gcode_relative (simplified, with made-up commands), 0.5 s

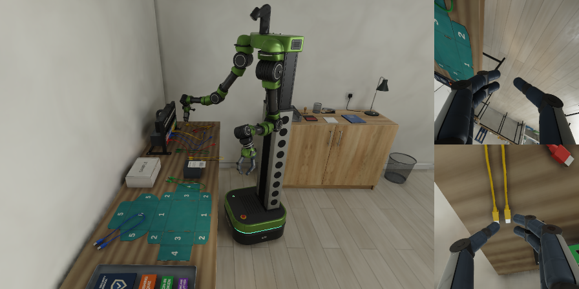R 475 -665 848, 7 -4 -100, 44 90 0, 22, tips 0 -20 145, 12 19 147, -12 19 147. L 281 427 921, 33 34 -88, -94 6 -33, 22, tips 0 20 146, 12 -19 147, -12 -19 147. Base. Camera 706 1508 1706, -21 -86 -46, -97 24 -1

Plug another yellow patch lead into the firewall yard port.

T1 G91 G1 X0.2 Y5.3 Z-42.7 A1.3 B-0.6 C-0.5 S22.2
T2 G91 G1 X0.0 Y0.0 Z0.0 A0.0 B0.0 C0.0 S21.8
